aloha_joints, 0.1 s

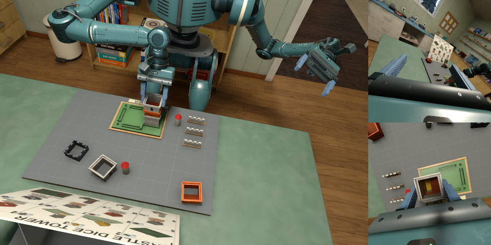R joints 80 21 -84 114 -119 96 90, 429 -24 930, 36 0 -93, -1 -100 0, 59. L joints -26 30 68 117 -64 71 -30, 324 469 1057, 89 -45 -7, -40 -85 36, 110. Torso joints 373. Base. Camera 982 109 1520, -64 -2 -77, -16 98 10
[-0.462, 0.525, 1.180, 2.041, -1.124, 1.232, -0.523, 1.00, 1.391, 0.375, -1.466, 1.986, -2.081, 1.673, 1.566, 0.54, 0.373, 0.000, 0.000, 0.000]

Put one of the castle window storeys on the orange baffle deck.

[-0.460, 0.518, 1.167, 2.054, -1.133, 1.221, -0.521, 0.80, 1.388, 0.381, -1.464, 1.995, -2.083, 1.668, 1.570, 0.68, 0.372, 0.000, 0.000, 0.000]
